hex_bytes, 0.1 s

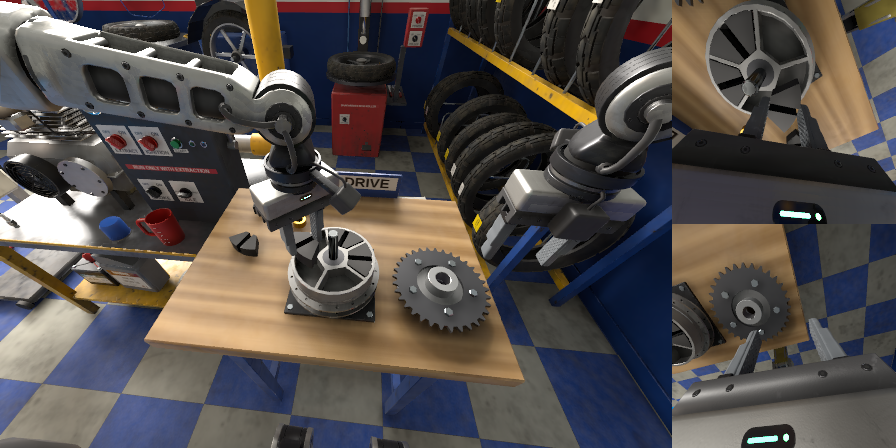R 262 276 216, 0 100 0, 99 0 -17, 66. L -53 303 263, 0 100 0, -81 0 -59, 38. Base. Head 6 45. Camera 428, 0 71 70, 100 0 0

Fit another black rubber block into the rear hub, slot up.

80080080080080080066384D80382E7FD80586ABEB800800800800800
